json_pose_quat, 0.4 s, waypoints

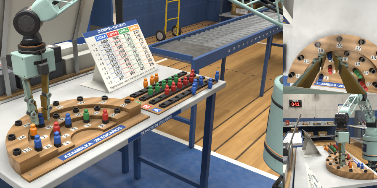R 713 725 918, 0 0 -100, 0 -100 0, 33. Base. Camera -308 1374 1487, 59 -71 -39, -76 -64 0
{"arm": {"position": [0.713, 0.725, 0.918], "rotation": [0.000, -1.000, 0.000, 0.000], "gripper": 0.033}, "base": [0.000, 0.000, 0.000]}

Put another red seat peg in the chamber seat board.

{"arm": {"position": [0.713, 0.725, 0.929], "rotation": [0.000, -1.000, 0.002, 0.001], "gripper": 0.034}, "base": [0.000, -0.001, 0.000]}
